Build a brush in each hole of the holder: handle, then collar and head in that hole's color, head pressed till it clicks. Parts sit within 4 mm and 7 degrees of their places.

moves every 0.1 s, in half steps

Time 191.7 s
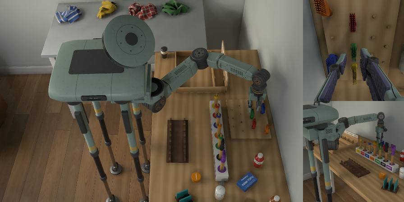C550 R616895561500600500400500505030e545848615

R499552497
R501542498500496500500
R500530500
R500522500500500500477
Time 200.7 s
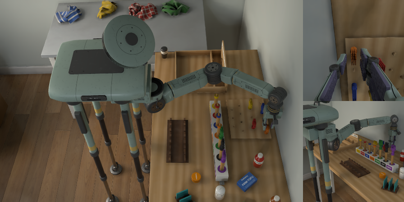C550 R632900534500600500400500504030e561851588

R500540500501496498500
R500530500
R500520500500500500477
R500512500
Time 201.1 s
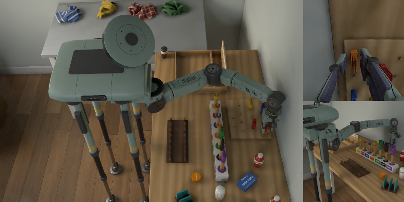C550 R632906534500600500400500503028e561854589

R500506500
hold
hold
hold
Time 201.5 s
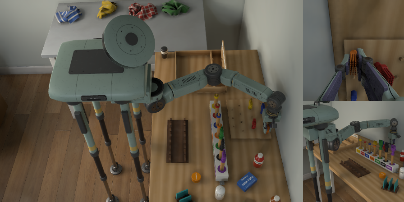C550 R632906534500600500400500503014e561854589

hold
hold
R500490500
R500476500
R500456500
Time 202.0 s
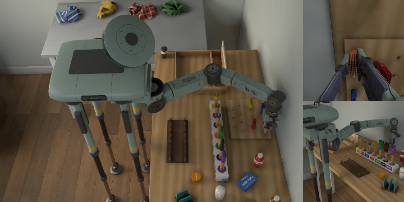C550 R632904534500600500400500503013e561853589

R500438500
R496416500
R489406498
R479402496
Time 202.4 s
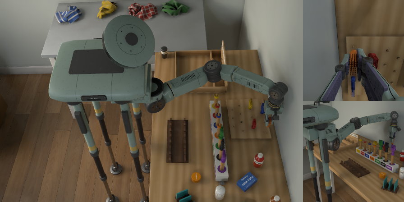C550 R631887534501600500400501503013e560844587

R465408495
R445420494
R428434491
R413452489
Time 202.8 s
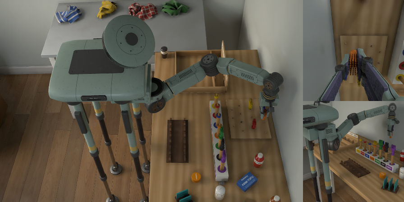C550 R619869532501600500400501503013e555835591

R405470486
R398484487
R400494488e478500540
R398500487
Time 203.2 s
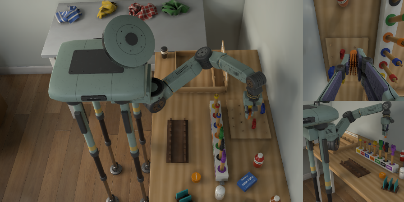C550 R598864529502600500400502503013e549832600

R396502486
R398502487
R398502487
R409502488
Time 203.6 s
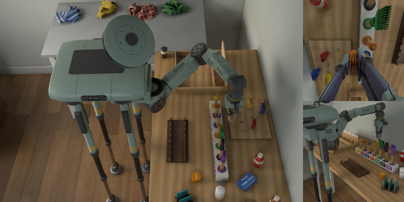C550 R576865526502600500400502503013e544831607

R423504488
R450512493
R476516497
R494512499499498502500
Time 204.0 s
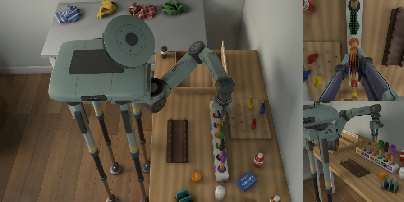C550 R564866525501600500400501503013e542830609

hold
hold
hold
R500502500
R499506502
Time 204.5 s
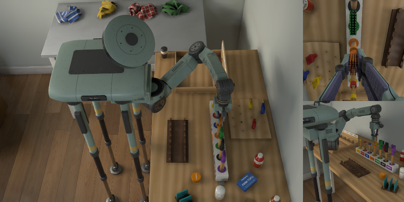C550 R564867525501600500400501502013e542830609

R499508502499500497500
R500510500
R500510500
R500510500
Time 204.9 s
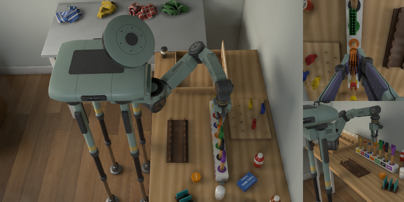C550 R564869525502600500400502502013e542831610

R500510500
R500512500
R500514500
R500514500
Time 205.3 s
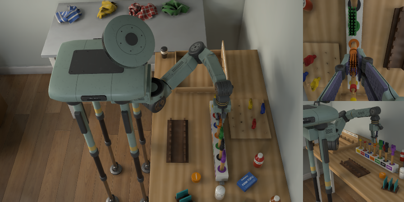C550 R564871525502600500400502502013e542832610

R500516500
R502516501
R502518501
R500522500
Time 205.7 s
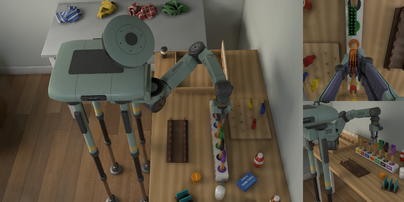C550 R564872525502600499400502502013e543833611

R503502499
R503502499
R500502500
hold
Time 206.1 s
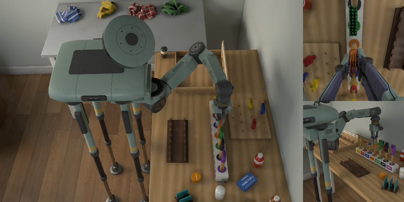C550 R564872525502600500400502502013e543833610

R500502500
hold
R500502500502500501513
hold
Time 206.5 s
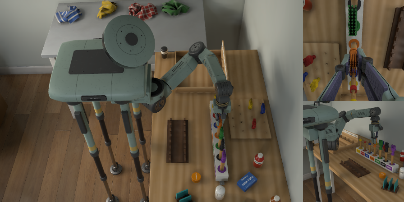C550 R564872525502600500400502502015e543832610

hold
hold
R500496500
R500488500
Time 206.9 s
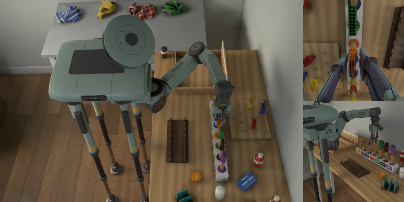C550 R564872525502600500400501502026e543832610

R500474500
R500450500
R509434505500502500504
R537448523
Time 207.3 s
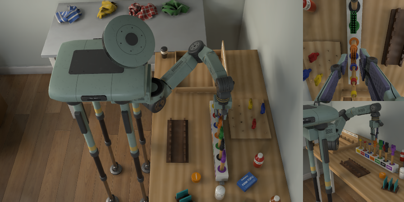C550 R565862525502600500400502502027e542828609

R567472544
R586488555
R589498557500502500500
R590506555e503514507
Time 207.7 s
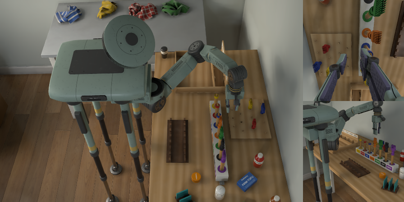C550 R582858536501600500400501503030e542831610

R590512555500502500500e493492503
R588520556e497494501
R588530556501502498500
R585544552
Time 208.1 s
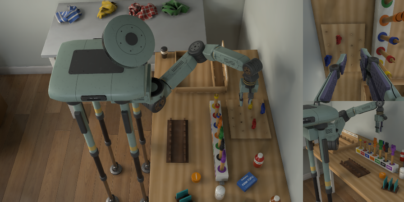C550 R600862548500600499400500505030e542832610

R582552550501502498500
R576560549501502498500
R572566544
R570572543501502498500
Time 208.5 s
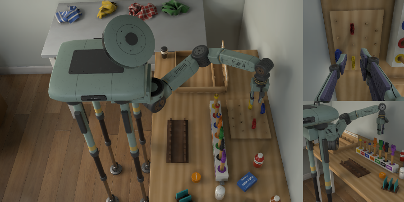C550 R617874559500600500400500506030e546839609

R566572541
R560566537501502498500
R552556530
R537540520
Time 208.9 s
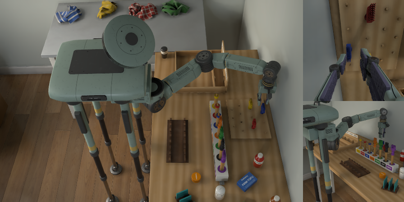C550 R630888567499600500400499507030e551846606

R520524513
R509510505
hold
hold
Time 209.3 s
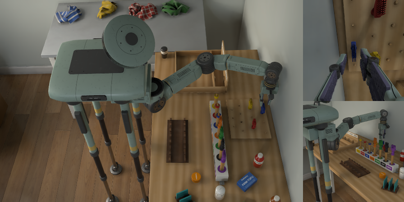C550 R632891569500600500400500507030e552847605

hold
R500508500
R500520500500498500500
R500540500500496500500
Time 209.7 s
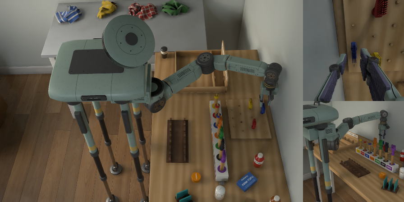C550 R632893569500600500400500507030e552848606

R500552500500494500500
R500548500500494500500
R498540499
R500530500
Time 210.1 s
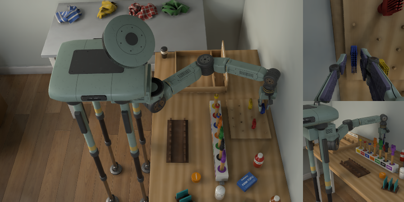C550 R632903568500600500400500503030e552853607

R499522502500500500477
R500512500
R500506500
hold
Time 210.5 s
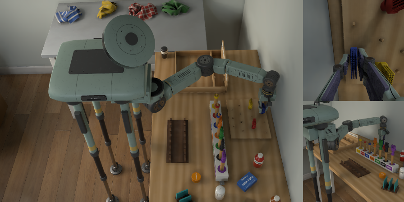C550 R632906569500600500400500503015e551855608

hold
hold
R500488500
R500474500
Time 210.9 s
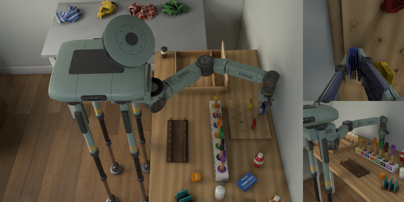C550 R632906569500600500400500503013e551854608

R501452498
R498432499
R494412499
R489400495
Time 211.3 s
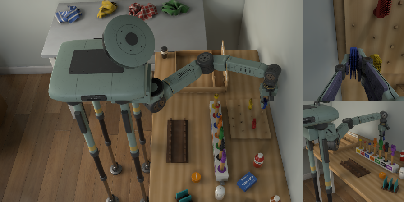C550 R632892568500600500400500503013e551847606

R477398491
R460408485
R441422478
R425436470500498500500
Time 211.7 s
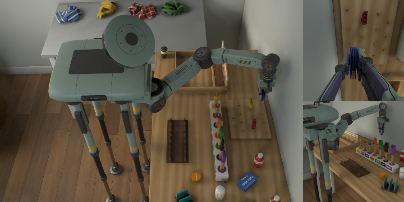C550 R624871565501600500400501503013e548837607

R410456466
R404474462
R402490461
R400498460
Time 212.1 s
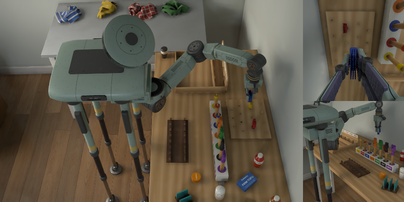C550 R603865557502600501400502502013e539833614

R399502462
R399502462
R400502460
R402502461
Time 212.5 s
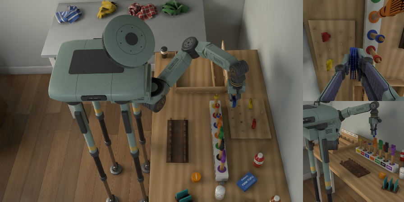C550 R582865549501600501400501502013e533831620

R410502463
R423502469
R450510481
R476516490
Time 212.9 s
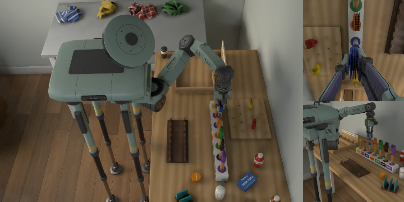C550 R566865542501600501400501502013e530829621

R491514495
hold
hold
hold
R502502501
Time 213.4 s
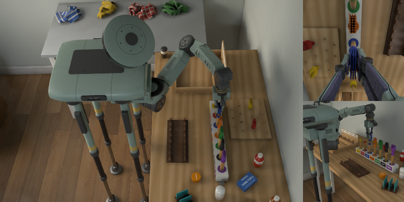C550 R565867542500600500400500502013e530829622

R502504501499500497500
R501508503
R499510502
R500510500
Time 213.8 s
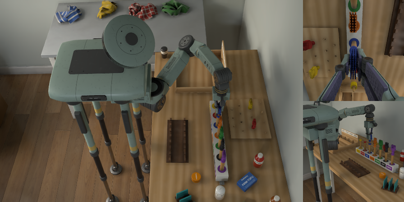C550 R565869542502600500400502502013e529830623

R500510500
R500510500
R500512500
R502514501
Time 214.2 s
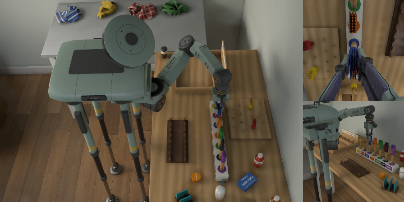C550 R565871542502600500400502502013e529831623

R502514501
R500516500
R500518500
R500518500
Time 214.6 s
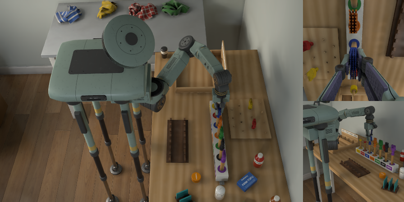C550 R565872542502600500400502502013e530832623

R500522500
R503502499
R502502501
hold
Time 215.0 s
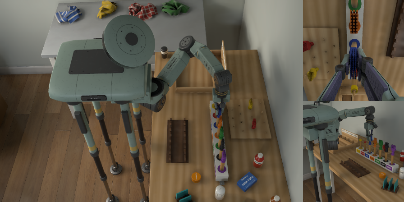C550 R565872542501600500400501502013e530832623

hold
R500502500
hold
R500502500500500500513
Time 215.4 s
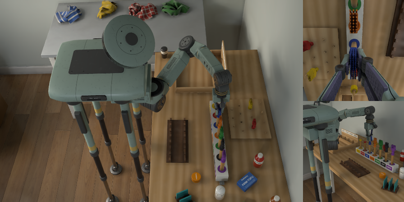C550 R565872542502600500400502502013e530832623

hold
hold
hold
hold
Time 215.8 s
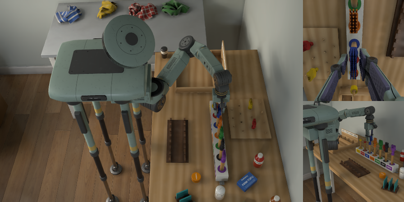C550 R565872542502600500400502502026e530832623

R500490500
R500478500
R498456499
R504438500500500500504
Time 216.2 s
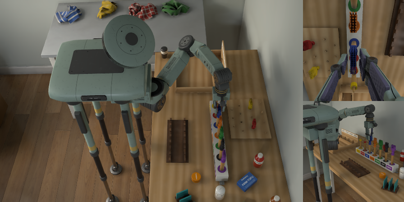C550 R565867542502600500400502502026e529830622

R534444502
R570462501500502500500
R592486500502504501500
R600504501
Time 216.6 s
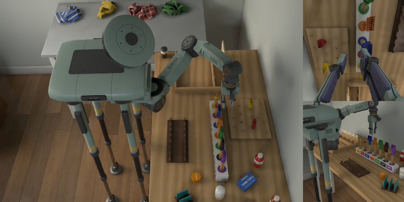C550 R578858542501600500400501504030e534827616

R598522501500502500500
R595542502500502500500
R586562501501504498500
R574576501
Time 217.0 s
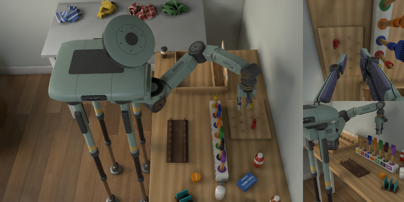C550 R597866543500600500400500506030e543832609

R566584500
R560584502499502497500
R554578500
R545568499500502500500
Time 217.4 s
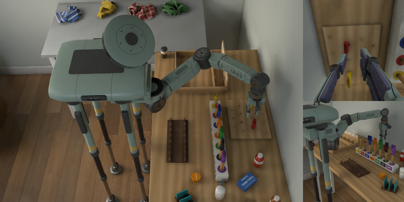C550 R611883543500600500400500507030e549841607

R531548500
R519532500
R510516499
hold
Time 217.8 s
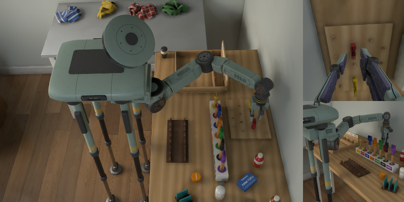C550 R615891543500600500400500507030e551845605

R500500500
hold
hold
R500508500
R500520500500498500500
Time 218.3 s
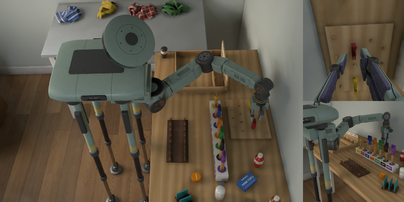C550 R615892543500600500400500507030e551845605

R500536500500494500500
R501550498500492500500
R500550500500494500500
R498542499
